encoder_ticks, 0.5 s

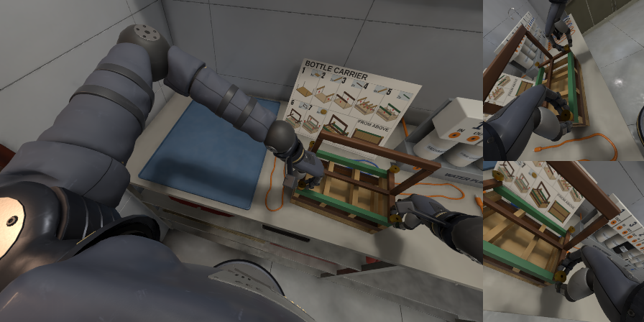R joints 58 76 -81 132 33 -66 74, 441 -293 135, 0 -1 -100, 99 -10 0, 18, tips 14 30 124, 24 64 125, 7 62 125, -10 42 57, -22 42 51. L joints 97 25 -119 113 62 -32 38, 438 -28 135, 0 1 -100, -40 91 1, 18, tips 15 -29 124, 24 -63 126, 6 -61 125, -10 -41 57, -22 -41 52. Torso joints 743. Base. Head 25 55. Camera 116 30 644, 52 24 -82, 42 -91 0
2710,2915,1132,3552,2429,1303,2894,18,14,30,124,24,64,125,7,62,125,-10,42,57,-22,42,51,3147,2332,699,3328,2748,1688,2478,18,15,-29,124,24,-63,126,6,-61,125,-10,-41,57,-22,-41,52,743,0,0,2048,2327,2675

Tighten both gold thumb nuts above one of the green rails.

2703,2811,1151,3551,2404,1029,3161,3,16,39,121,23,58,124,6,58,124,-10,42,56,-21,41,51,3119,2326,734,3220,3222,1692,1780,3,15,-34,123,23,-59,124,6,-58,123,-10,-43,56,-21,-42,51,744,0,0,2048,2329,2673
